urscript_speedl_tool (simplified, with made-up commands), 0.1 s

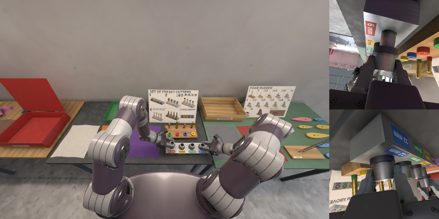R 274 765 337, -61 67 43, -58 0 -82, 35. L 52 733 339, 77 64 5, -7 0 100, 35. Base. Head 0 48. Camera 838, 0 74 67, 100 0 0

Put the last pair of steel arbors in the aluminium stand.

right: speedl(in_tool([0.000, 0.000, 0.000, 0.00, 0.00, 0.00]), a=5)
right: rq_move(186)
left: speedl(in_tool([0.017, 0.000, 0.018, 0.00, 0.00, 0.00]), a=5)
left: rq_move(255)
set_base([0.000, 0.000, 0.00])
set_head([0.00, 0.00])
